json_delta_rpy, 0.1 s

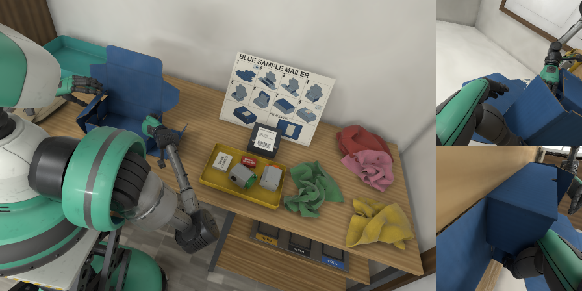R 534 -129 40, 86 -8 -50, 6 100 -5, 0, tips 16 42 123, 21 56 125, 4 55 125, -12 54 121, -27 54 109. L 517 122 130, 36 -75 -55, 4 60 -80, 96, tips 16 12 123, 21 -105 124, 4 -106 126, -13 -107 122, -28 -104 102. Base. Camera -229 -397 854, 67 1 -75, 17 -98 14

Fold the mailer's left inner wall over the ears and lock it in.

{"left": {"position": {"x": 1.2, "y": 20.1, "z": 3.9}, "rotation": {"roll": 1.9, "pitch": 0.7, "yaw": -0.4}, "thumb": {"thumb_x": -0.3, "thumb_y": -4.0, "thumb_z": 0.4}, "index": {"index_x": 0.0, "index_y": 2.8, "index_z": 1.0}, "middle": {"middle_x": 0.0, "middle_y": 2.2, "middle_z": 0.0}, "ring": {"ring_x": -0.1, "ring_y": 1.5, "ring_z": 0.0}, "little": {"little_x": 0.1, "little_y": 1.9, "little_z": 1.2}}}
